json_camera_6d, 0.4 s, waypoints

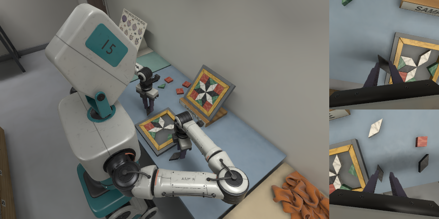R 83 217 959, 2 67 74, 22 72 -66, 40. L -96 -8 1169, 2 67 74, 81 43 -41, 34. Camera 927, -2 -67 -74
{"right": {"position": [0.083, 0.217, 0.959], "rotation": [0.974, -0.180, 0.136, 0.225, 0.718, -0.659], "gripper": 0.040}, "left": {"position": [-0.096, -0.008, 1.169], "rotation": [0.591, -0.604, 0.535, 0.806, 0.428, -0.408], "gripper": 0.034}}

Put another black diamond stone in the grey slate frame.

{"right": {"position": [0.089, 0.273, 0.907], "rotation": [1.000, -0.027, -0.003, 0.017, 0.739, -0.674], "gripper": 0.040}, "left": {"position": [-0.022, 0.025, 1.137], "rotation": [0.746, -0.503, 0.437, 0.666, 0.544, -0.511], "gripper": 0.028}}
